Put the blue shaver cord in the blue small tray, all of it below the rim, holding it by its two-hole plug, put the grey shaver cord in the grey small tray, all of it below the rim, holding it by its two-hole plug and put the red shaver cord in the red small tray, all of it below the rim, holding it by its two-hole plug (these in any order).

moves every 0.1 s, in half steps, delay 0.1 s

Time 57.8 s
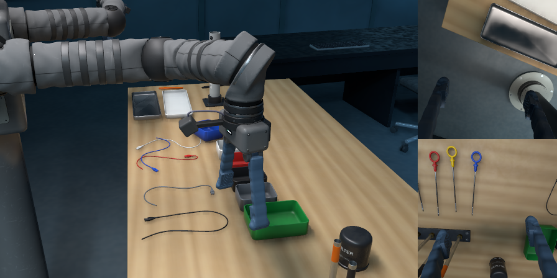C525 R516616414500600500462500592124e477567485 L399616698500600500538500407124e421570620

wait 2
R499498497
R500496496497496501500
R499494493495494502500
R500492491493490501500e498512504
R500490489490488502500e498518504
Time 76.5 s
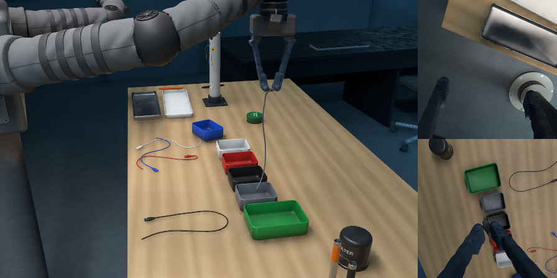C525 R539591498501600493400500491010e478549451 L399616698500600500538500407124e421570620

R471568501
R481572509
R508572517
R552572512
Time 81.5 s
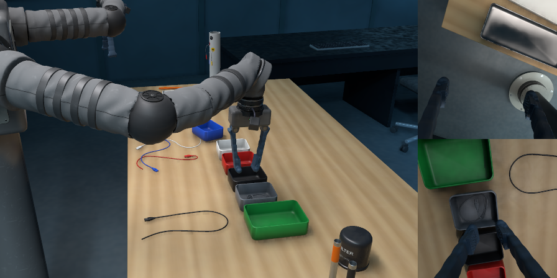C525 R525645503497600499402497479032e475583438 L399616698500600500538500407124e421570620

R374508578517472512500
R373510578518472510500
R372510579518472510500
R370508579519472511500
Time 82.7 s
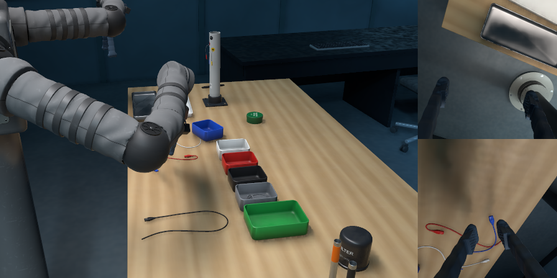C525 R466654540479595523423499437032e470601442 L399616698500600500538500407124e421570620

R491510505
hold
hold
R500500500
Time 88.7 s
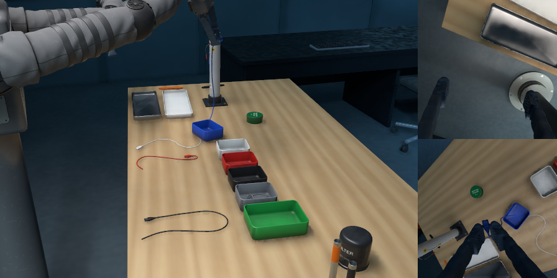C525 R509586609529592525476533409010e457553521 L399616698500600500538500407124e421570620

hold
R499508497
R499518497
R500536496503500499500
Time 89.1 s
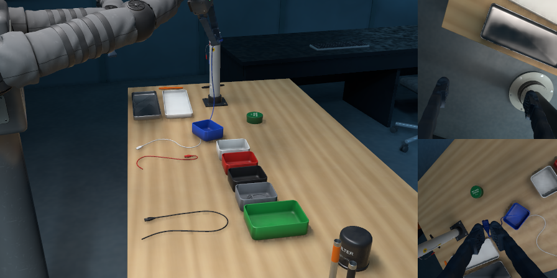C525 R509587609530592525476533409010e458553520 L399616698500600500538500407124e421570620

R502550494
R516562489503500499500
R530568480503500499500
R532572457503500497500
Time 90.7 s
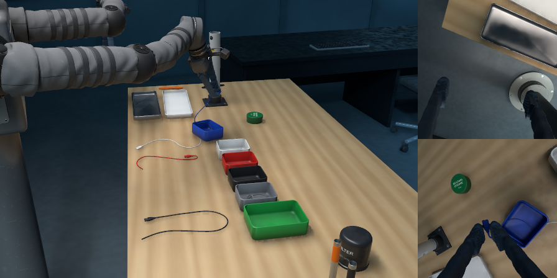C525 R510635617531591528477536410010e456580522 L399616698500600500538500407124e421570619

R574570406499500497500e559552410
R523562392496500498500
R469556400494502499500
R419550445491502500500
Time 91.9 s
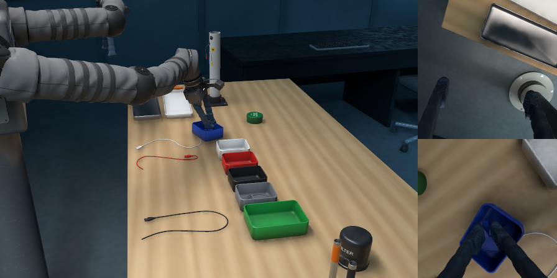C525 R504660607531594516475524406010e455593518 L399616698500600500538500407124e421570619

R500526500
R500518500
R500510500
hold
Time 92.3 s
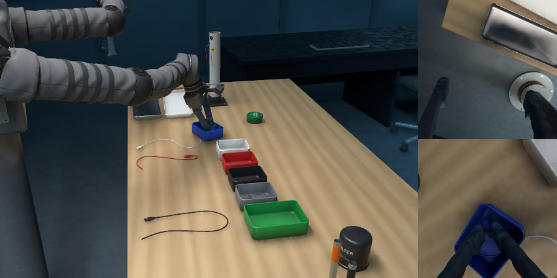C525 R504664607531594515475524406010e454594519 L399616698500600500538500407124e421570620

R500500500
hold
R500500500
R500504500
R500508500500500500509
R500508500
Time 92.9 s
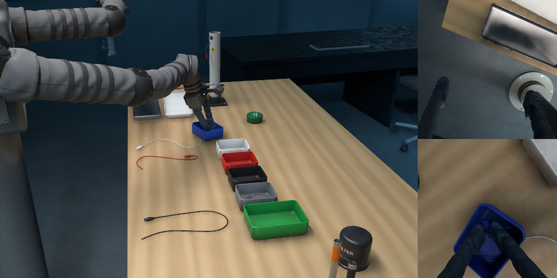C525 R504665607531594516475524406010e453595519 L399616698500600500538500407124e421570620

R500506500
hold
hold
hold
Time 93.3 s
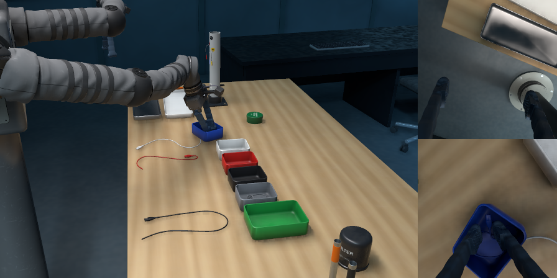C525 R504666607531594516475524406019e453595520 L399616698500600500538500407124e421570620

hold
hold
R496478498
R494452498
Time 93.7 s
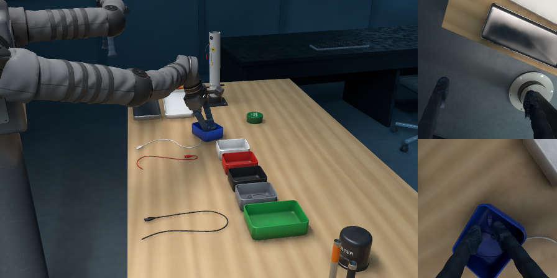C525 R504666607531594516475524406019e453595520 L399616698500600500538500407124e421570620

R491416496498498499500
R487398490494492498513e534460478
R475400461488482497500
R463420429483472495500
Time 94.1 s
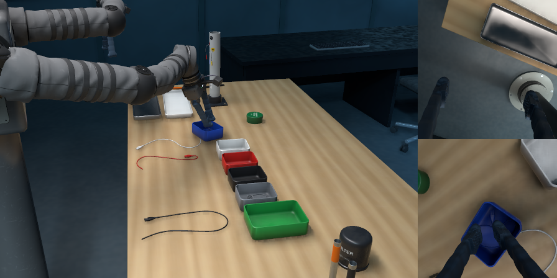C525 R502655606532594515476524406019e457592516 L399616698500600500538500407124e421570620

R450456393480468496500
R442488377480468496500
R436516366480470496500
R436530366482472497500
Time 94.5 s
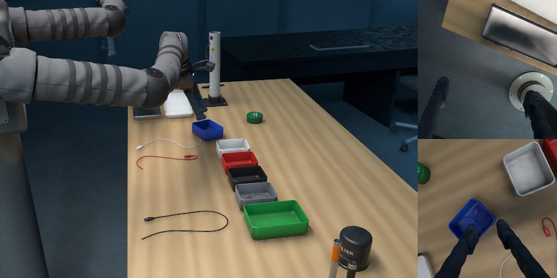C525 R495644592533594512493515401032e467591501 L399616698500600500538500407124e421570620

R441548379481472498500
R452558399481474498500
R465560430483478499500
R478550456487484501500
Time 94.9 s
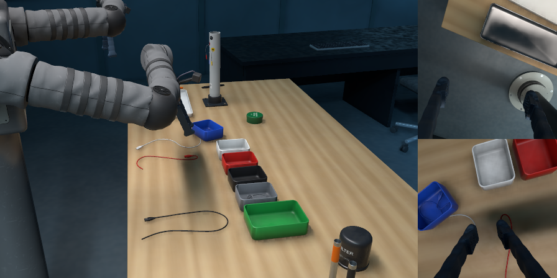C525 R485651571534593509510506401032e472596482 L399616698500600500538500407124e421570620

R488532477
hold
R499504497
hold
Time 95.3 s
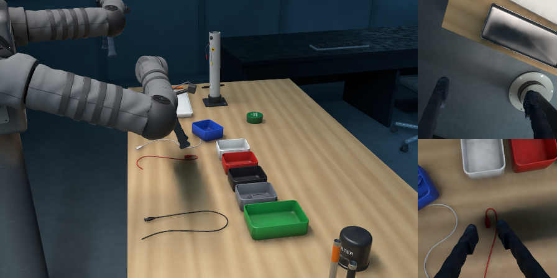C525 R482657565534594506517500402032e472599479 L399616698500600500538500407124e421570620

hold
hold
hold
hold
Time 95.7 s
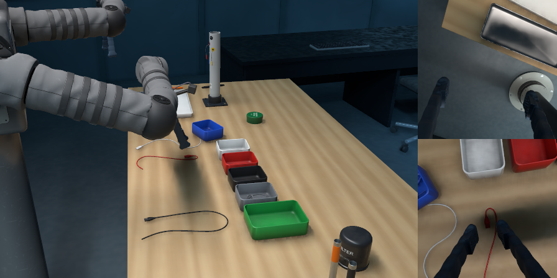C525 R482657565534594506517500401032e472599479 L399616698500600500538500407124e421570620

hold
R510512502500500500485
R517526505
R527538507
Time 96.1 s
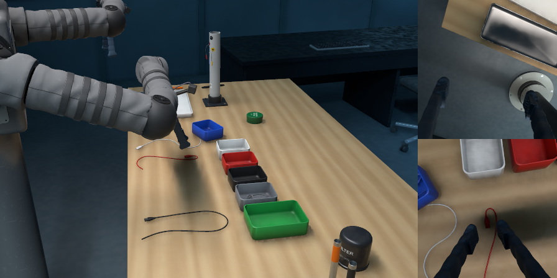C525 R482657565534594506517500401032e472599479 L399616698500600500538500407124e421570620

R528542510
R521538507
R511534505
R502530501
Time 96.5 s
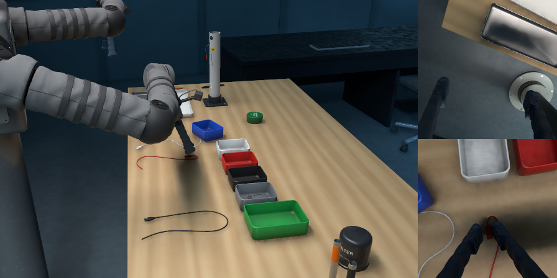C525 R487664567533594505517500401017e470603480 L399616698500600500538500407124e421570620

R500528500
R500518500
hold
R500506500
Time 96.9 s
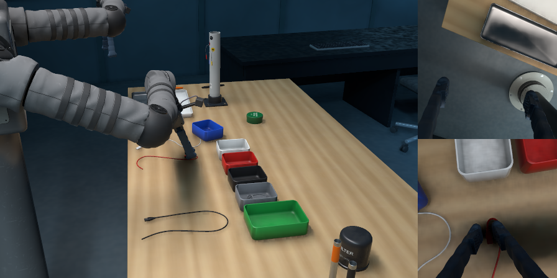C525 R487668567534594506517500401017e469605480 L399616698500600500538500407124e421570619

R500506500500502500491
R500506500500502500491
R500506500500500500491
hold
R500506500500500500496
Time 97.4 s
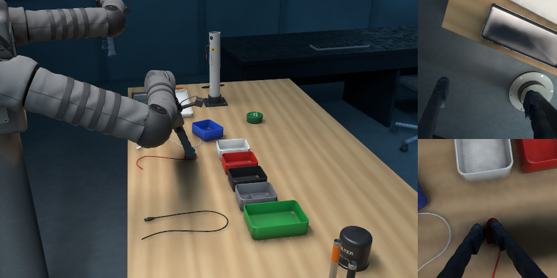C525 R487669567534594506517500401010e469605480 L399616698500600500538500407124e421570620

R501504498500500500497
hold
hold
hold
R501504498500500500508
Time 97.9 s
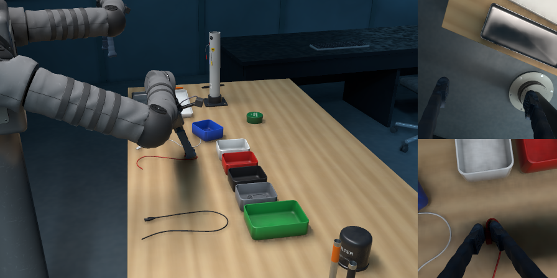C525 R487669567534594506517500401010e469605480 L399616698500600500538500407124e421570620

hold
hold
R501488498
R499468497
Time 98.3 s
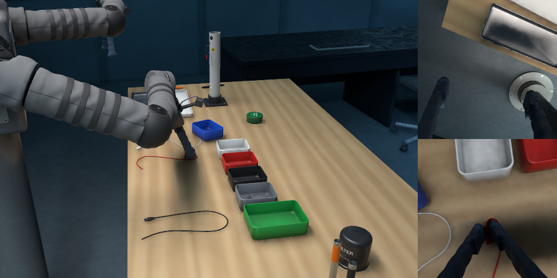C525 R487669567533594506517500401010e469605480 L399616698500600500538500407124e421570620

R494432498
R488402497499500502500
R482374497498500506500
R476356494497500507500
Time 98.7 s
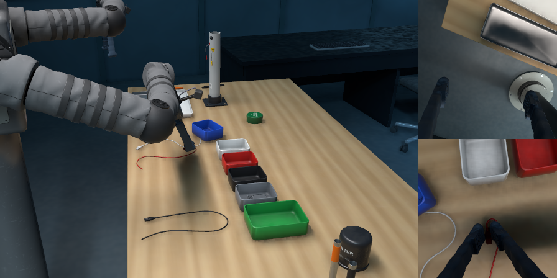C525 R486660567534594507517501401010e471601479 L399616698500600500538500407124e421570620

R472344494497500512500
R469340491496502514500
R469340491495502515500
R469340491495500517500e511370509
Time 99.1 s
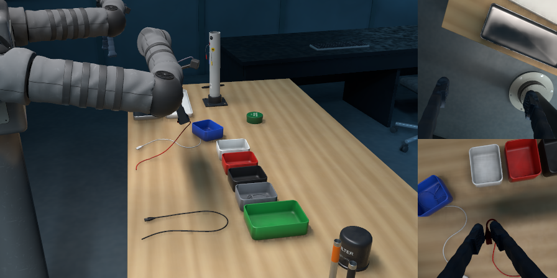C525 R482635566529596506517501401010e476583480 L399616698500600500538500407124e421570620

R478342490495500517500e503374508
R490344489496500520500e497378503
R511356485497500518500e493390497
R531374483497500518500e492410494
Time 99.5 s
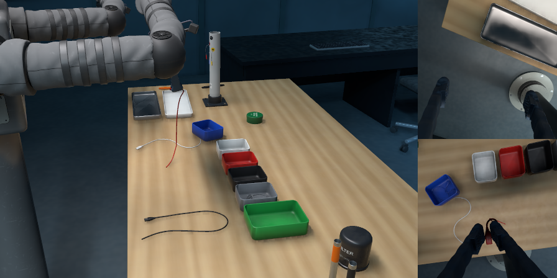C525 R478608564520598504517500401010e478562481 L399616698500600500538500407124e421570620

R556408476497500518500
R577440474497500518500
R597470468497500516500
R609488465497500516500
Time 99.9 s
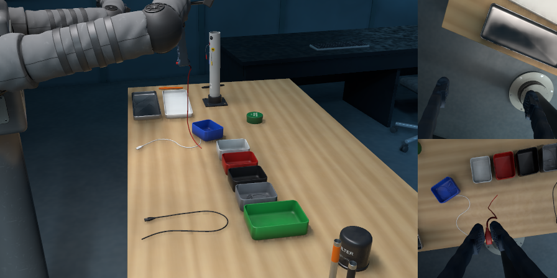C525 R486590560509600502517500401010e476549480 L399616698500600500538500407124e421570620

R614498462498500514500
R612502464496500514500
R599504467498500510500
R586502472497500507500
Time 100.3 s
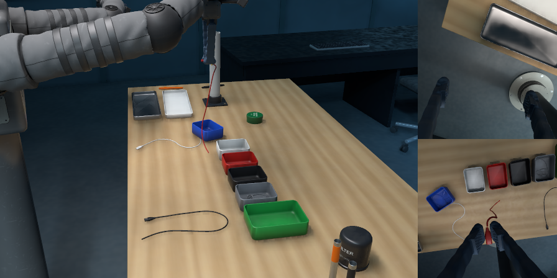C525 R505588554498600500517501401010e476550481 L399616698500600500538500407124e421570619

R569502477498500504500
R554502482498500504500
R535502489
R520500494
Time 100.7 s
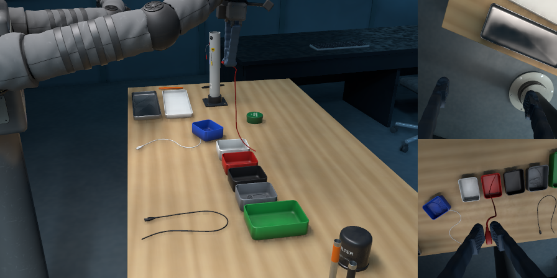C525 R517589550493600499517500401010e475550487 L399616698500600500538500407124e421570619

hold
hold
R502500501
hold
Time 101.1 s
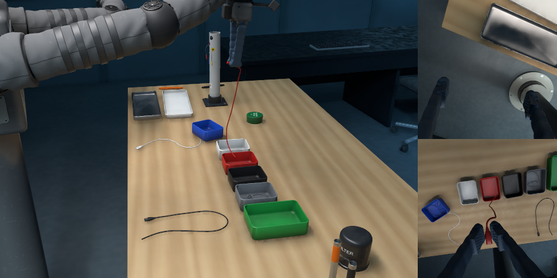C525 R520589549493600499517500401010e474550488 L399616698500600500538500407124e421570620

hold
hold
hold
hold
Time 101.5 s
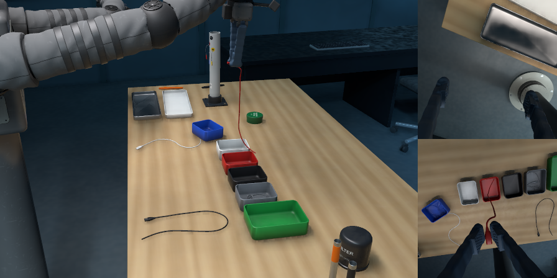C525 R520589549493600499517500401010e474550489 L399616698500600500538500407124e421570620

hold
hold
hold
hold
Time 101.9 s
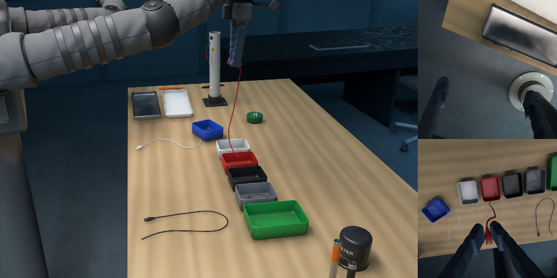C525 R520589549493600499517500401010e474550489 L399616698500600500538500407124e421570620

hold
hold
hold
hold
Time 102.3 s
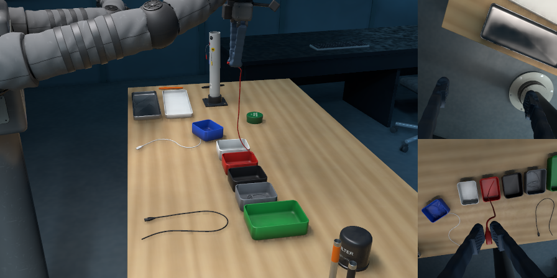C525 R520589549493600499517500401010e474550489 L399616698500600500538500407124e421570620

hold
hold
hold
hold
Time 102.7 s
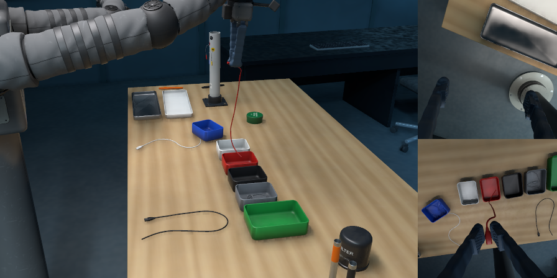C525 R520589549493600499517500401010e474550489 L399616698500600500538500407124e421570620

hold
hold
hold
hold
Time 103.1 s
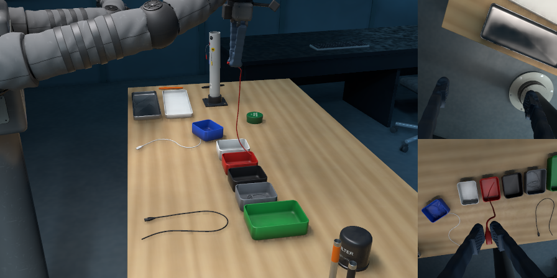C525 R520589549493600499517500401010e474550489 L399616698500600500538500407124e421570620

hold
hold
hold
hold
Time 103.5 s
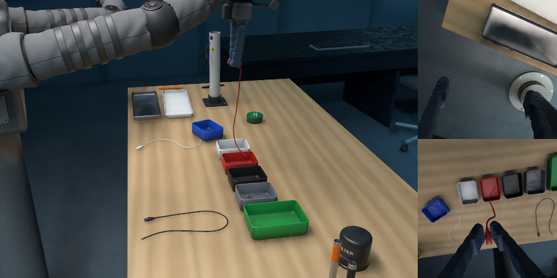C525 R520589549493600499517500401010e474550489 L399616698500600500538500407124e421570620

R500508500501500498500
R502516501502500496500
R504532502505500493500
R507546503506500492500
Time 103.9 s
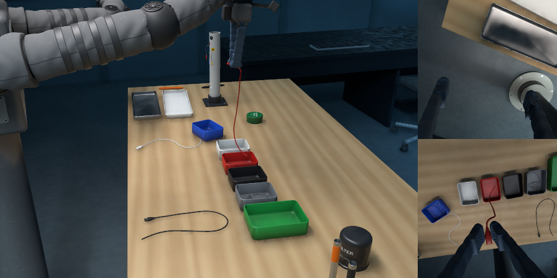C525 R520590549494600499517500401010e475551488 L399616698500600500538500407124e421570620

R519560512507500490500
R528566525507500488500
R513570545507500488500
R485570555508500486500
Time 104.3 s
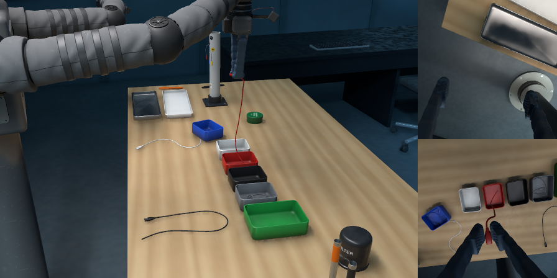C525 R523599551499600503517503401010e477558485 L399616698500600500538500407124e421570620

R443570536508500486500
R412570501509500489500
R405570457508500492500e516574387
R422572423
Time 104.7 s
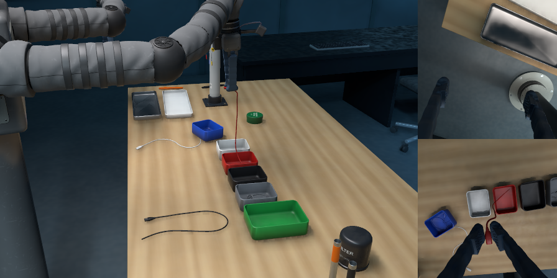C525 R517611557508599507517505402010e478569480 L399616698500600500538500407124e421570620

R465572404502500501500
R511572400
R561572415
R599572438
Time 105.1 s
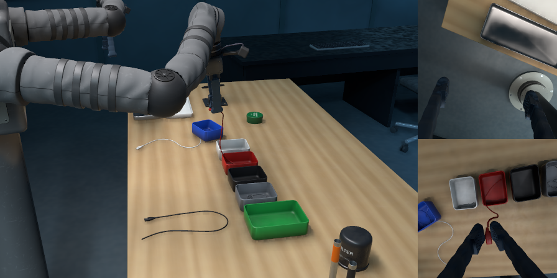C525 R508623544510599510517508402010e479580460 L399616698500600500538500407124e421570620

R627572474
R637570507
R625568543
R603564569
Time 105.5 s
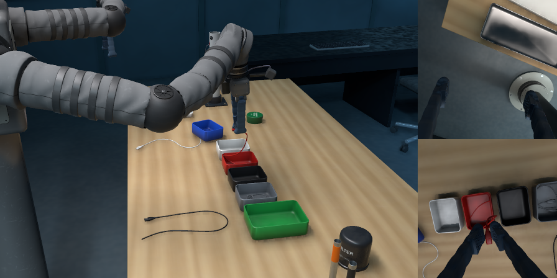C525 R527635537507599509517508402010e477587462 L399616698500600500538500407124e421570619

R563558591
R521552598
R459548578497502497500
R412546542496502500500
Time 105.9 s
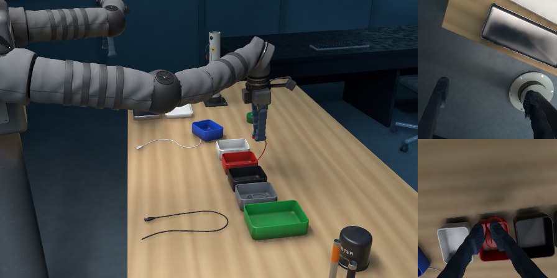C525 R540646550507599509517508402010e474586486 L399616698500600500538500407124e421570619

R392546488495500507500
R401548446493498512500
R439546434491498516500
R474546445490500518500
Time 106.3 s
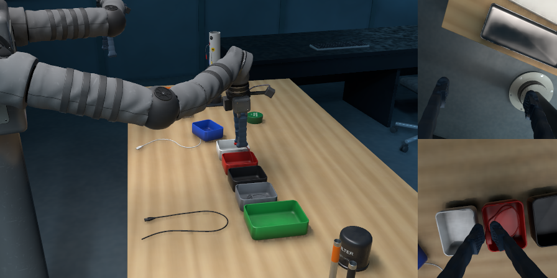C525 R525653552507600506517505402010e473596479 L399616698500600500538500407124e421570620

R496542470491500516500
R502540486493500512500
R500536496495500507500
R501532498
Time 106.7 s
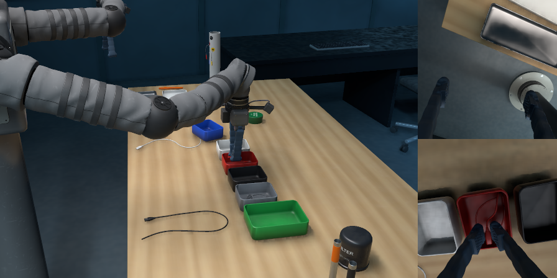C525 R521661545497600501517502401010e472598477 L399616698500600500538500407124e421570620

R500522500
hold
hold
hold
